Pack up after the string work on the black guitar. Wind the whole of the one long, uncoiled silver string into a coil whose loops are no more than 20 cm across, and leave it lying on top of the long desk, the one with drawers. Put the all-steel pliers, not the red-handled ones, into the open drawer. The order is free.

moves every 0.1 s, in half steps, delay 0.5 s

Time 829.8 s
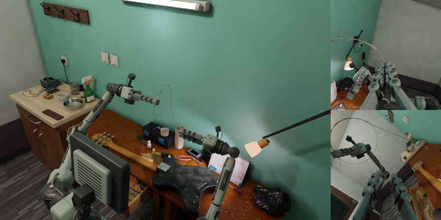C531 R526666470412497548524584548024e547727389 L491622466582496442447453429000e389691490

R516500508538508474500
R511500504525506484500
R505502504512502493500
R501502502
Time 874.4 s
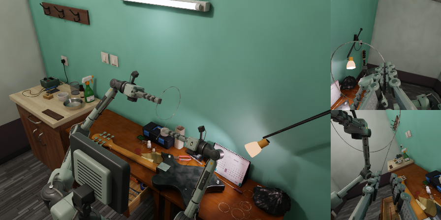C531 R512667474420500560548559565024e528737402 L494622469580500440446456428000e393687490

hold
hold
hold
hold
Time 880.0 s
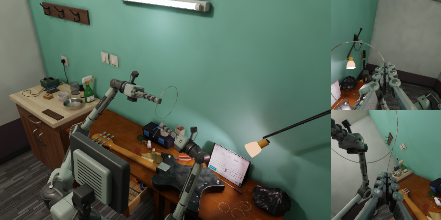C531 R502663480431484570545567559001e515746404 L493622469580500440446456428000e393687490

hold
hold
hold
hold
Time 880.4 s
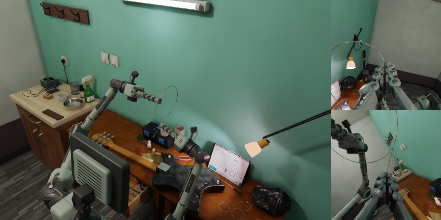C531 R502663480431484570545567559001e515746404 L493622469580500440446456428000e393687490

hold
hold
hold
hold
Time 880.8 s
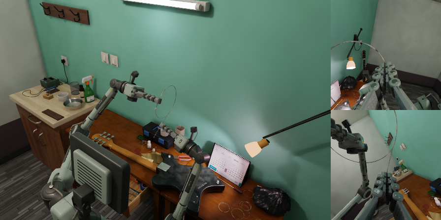C531 R502663480431484570545567559001e515746404 L493622469580500440446456428000e393687490

hold
hold
hold
hold
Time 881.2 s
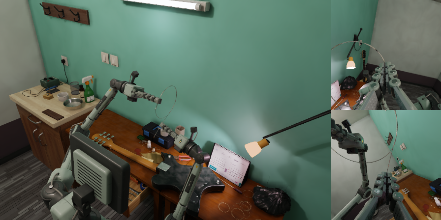C531 R502663480431484570545567559001e515746404 L493622469580500440446456428000e393687490

hold
hold
hold
hold
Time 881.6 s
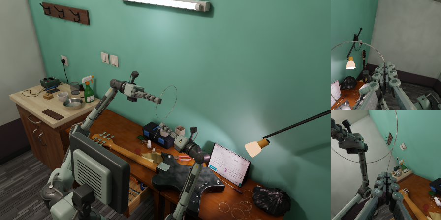C531 R502663480431484570545567559000e515746404 L493622469580500440446456428000e393687490

hold
R500500500500500500512
hold
hold
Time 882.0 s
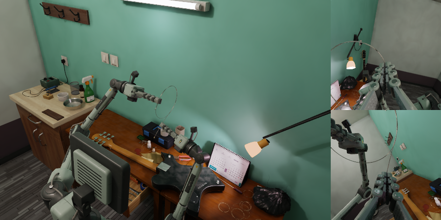C531 R502663480431484570545567559000e515746404 L493622469580500440446456428000e393687490

hold
hold
hold
hold
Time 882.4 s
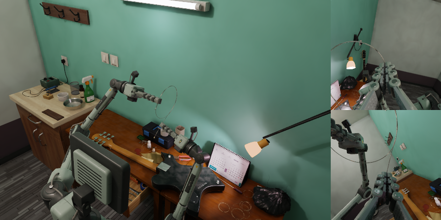C531 R502663480431484570545567559000e515746404 L493622469580500440446456428000e393687490

R497500502
R493498508500500500488
hold
R498500501
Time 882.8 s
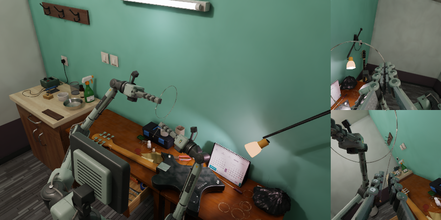C531 R502663480431484570545567559012e515746404 L493622469580500440446456428000e393687490

hold
hold
hold
hold
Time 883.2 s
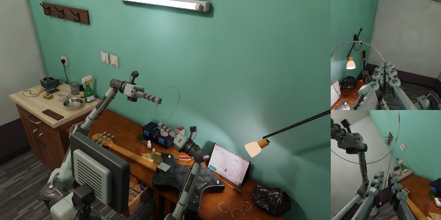C531 R501663481431484570545567559012e515746404 L493622469580500440446456428000e393687490

hold
hold
hold
hold
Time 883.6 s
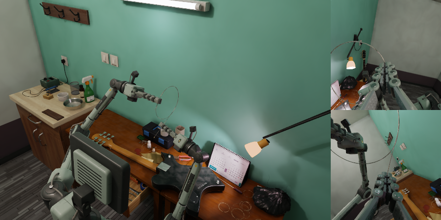C531 R501663481431484570545567559000e515746404 L493622469580500440446456428000e393687490

hold
hold
R506504498492496503500 L499502498503500498500
R513508498483494508500 L498504497506500495500
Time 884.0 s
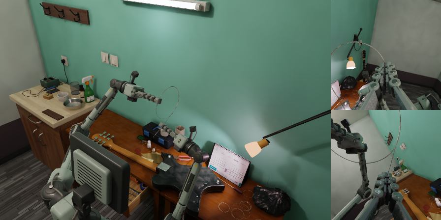C531 R501663481431484570545567559000e515746404 L493622469580500440446456428000e393687490

R522510496472490513500 L496508495510500493500
R527512492464486519500 L495510494513500490500
R530510490460482523500e525474504 L495510494516500488500
R530506490460482523500e522472506 L495510494516500488500
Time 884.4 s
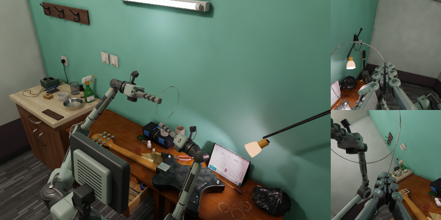C531 R501664480430485570543569558000e515745404 L493622469580500440446457428000e393688490

R526500488461482524500 L495512494514500489500
R525494484462482526500 L494510492514502489500
R523488480463482528500 L495510494516502488500
R520482480464482529500 L495512494516500488500
